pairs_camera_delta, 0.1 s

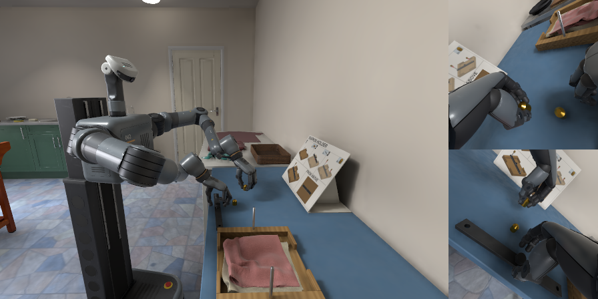R -28 234 955, 1 97 25, 100 -3 8, 43, tips 17 17 124, 26 76 125, 6 76 124, -13 40 66. L 100 176 1021, 1 97 25, -82 -13 55, 13, tips 16 -31 123, 25 -60 124, 6 -60 124, -13 -55 121. Base. Camera 502, 0 -97 -25

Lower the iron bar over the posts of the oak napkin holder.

R: position x=+0 y=+15 z=+4 rotation rx=+0.1 ry=+0.0 rz=+0.0 grip=-1 thumb thumb_x=+0 thumb_y=+1 thumb_z=+0 index index_x=+0 index_y=+0 index_z=+0 middle middle_x=+0 middle_y=+0 middle_z=+0 ring ring_x=+0 ring_y=-1 ring_z=+1 | L: position x=+0 y=+0 z=+0 grip=-12 thumb thumb_x=+2 thumb_y=-19 thumb_z=-7 index index_x=-1 index_y=+11 index_z=-4 middle middle_x=+0 middle_y=+9 middle_z=-4 ring ring_x=+0 ring_y=+0 ring_z=+0 | base forward=+0 left=+0 turn_left=+0.0
